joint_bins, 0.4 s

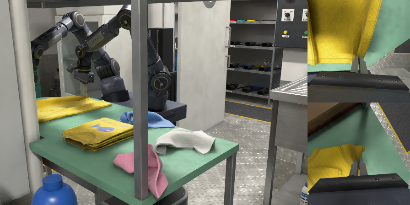R joints -23 41 -13 77 -30 60 52, 589 -162 923, 22 -20 -95, -45 -89 9, 5. L joints -36 38 22 107 -26 51 75, 296 -111 895, -1 -14 -99, 2 -99 14, 3. Torso joints 436. Base. Camera 1189 1248 1267, -70 -67 -26, -69 72 0

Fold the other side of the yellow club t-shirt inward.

95 128 117 139 95 125 145 15 147 111 136 146 137 109 113 0 128 128 128 128
